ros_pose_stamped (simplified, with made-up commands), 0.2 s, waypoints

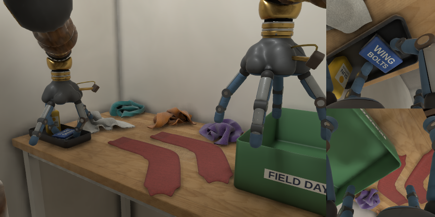R 417 -382 162, 0 0 -100, 0 100 0, 195, tips 0 -110 179, 109 0 179, 0 109 179, -109 0 179. L 407 265 32, 0 0 -100, 20 -98 0, 59, tips 0 39 179, 144 0 159, 0 -39 179, -145 0 158. Base. Camera -181 -480 339, 83 50 -25, 52 -86 0
right_pose: {position: {x: 0.4171, y: -0.3824, z: 0.1625}, orientation: {x: 0.000, y: -1.000, z: -0.001, w: 0.001}}
right_gripper: {position: 0.1954}
right_thumb: {thumb_x: 0.0000, thumb_y: -0.1096, thumb_z: 0.1789}
right_index: {index_x: 0.1094, index_y: 0.0000, index_z: 0.1790}
right_middle: {middle_x: 0.0000, middle_y: 0.1094, middle_z: 0.1790}
right_ring: {ring_x: -0.1094, ring_y: 0.0000, ring_z: 0.1790}
left_pose: {position: {x: 0.4068, y: 0.2649, z: 0.0322}, orientation: {x: -0.995, y: -0.103, z: -0.001, w: 0.001}}
left_gripper: {position: 0.0589}
left_thumb: {thumb_x: 0.0000, thumb_y: 0.0394, thumb_z: 0.1788}
left_index: {index_x: 0.1441, index_y: 0.0001, index_z: 0.1593}
left_middle: {middle_x: -0.0001, middle_y: -0.0391, middle_z: 0.1787}
left_ring: {ring_x: -0.1454, ring_y: 0.0000, ring_z: 0.1580}
base: {forward: 0.0000, left: 0.0000, turn_left: 0.000}

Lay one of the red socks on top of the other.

right_pose: {position: {x: 0.4175, y: -0.3828, z: 0.1622}, orientation: {x: 0.000, y: -1.000, z: -0.001, w: 0.000}}
left_pose: {position: {x: 0.4067, y: 0.2610, z: 0.0761}, orientation: {x: -0.995, y: -0.103, z: 0.000, w: 0.000}}
left_gripper: {position: 0.0587}
left_thumb: {thumb_x: 0.0000, thumb_y: 0.0394, thumb_z: 0.1791}
left_index: {index_x: 0.1466, index_y: 0.0001, index_z: 0.1569}
left_middle: {middle_x: -0.0001, middle_y: -0.0398, middle_z: 0.1790}
left_ring: {ring_x: -0.1458, ring_y: 0.0000, ring_z: 0.1577}
base: {forward: 0.0001, left: -0.0001, turn_left: 0.000}
